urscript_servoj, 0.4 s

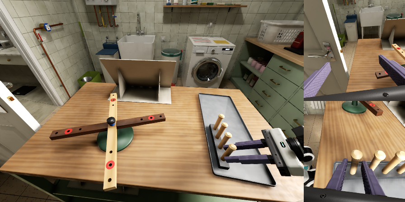R joints 111 133 -121 124 -64 63 -71, 281 -362 69, 46 61 -64, 80 -60 0, 36. L joints -6 61 51 134 -103 78 14, 450 397 331, 89 -16 -42, -17 -98 0, 128. Torso joints 342. Base. Camera 152 -25 502, 74 -23 -63, -30 -95 0
servoj([1.9429, 2.3284, -2.1136, 2.1664, -1.1147, 1.1015, -1.2424]) # right
rq_move(182) # right
servoj([-0.1129, 1.0614, 0.8895, 2.3345, -1.8058, 1.3552, 0.2397]) # left
rq_move(0) # left
set_torso([0.342])
set_base([0.000, 0.000, 0.0000])

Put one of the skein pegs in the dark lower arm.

servoj([1.9547, 2.3133, -2.1519, 2.1740, -1.1376, 1.0644, -1.2296]) # right
rq_move(254) # right
